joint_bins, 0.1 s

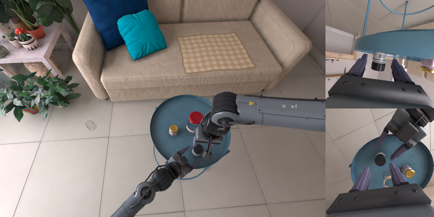R joints 96 41 -114 112 -70 -4 172, 426 -203 653, 0 0 -100, 21 98 0, 55. L joints 5 9 -53 92 -8 -21 10, 407 -170 553, 50 -76 -42, 84 55 0, 69. Torso joints 182. Base. Head -6 58. Camera 228 -7 1300, 52 -5 -85, -10 -100 0

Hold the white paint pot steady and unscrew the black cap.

128 128 128 128 128 128 128 150 131 124 128 121 128 130 127 187 128 128 128 128 128 128
